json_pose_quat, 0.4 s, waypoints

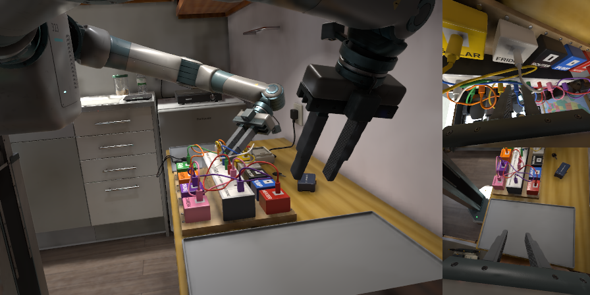R 561 -375 211, -18 39 -90, 98 4 -18, 46. L 510 108 102, -71 -41 -57, 50 -87 1, 25. Base. Camera 334 -862 400, 16 95 -26, 98 -18 -6
{"right": {"position": [0.561, -0.375, 0.211], "rotation": [0.208, -0.689, -0.690, -0.078], "gripper": 0.046}, "left": {"position": [0.510, 0.108, 0.102], "rotation": [0.123, 0.858, 0.225, -0.445], "gripper": 0.025}, "base": [0.000, 0.000, 0.000]}

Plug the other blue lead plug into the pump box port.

{"right": {"position": [0.561, -0.375, 0.210], "rotation": [0.207, -0.689, -0.690, -0.077]}, "left": {"position": [0.537, 0.127, 0.175], "rotation": [0.081, 0.861, 0.271, -0.423]}}
